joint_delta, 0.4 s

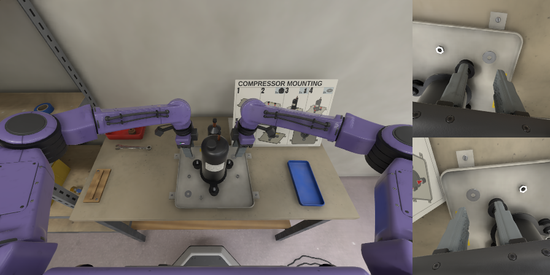R joints 92 37 74 93 -60 -85 -18, 522 -130 79, -3 10 -99, -99 -10 2, 40. L joints 95 27 70 88 -58 -81 -13, 521 68 80, -2 -10 -100, 100 -8 -2, 40. Torso joints 741. Base. Head 0 52. Camera 125 0 666, 62 0 -79, 0 -100 0

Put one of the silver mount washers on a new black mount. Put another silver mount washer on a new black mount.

R466453502443450477275500 L453454512430454459265500 T499 B500500500 E501499
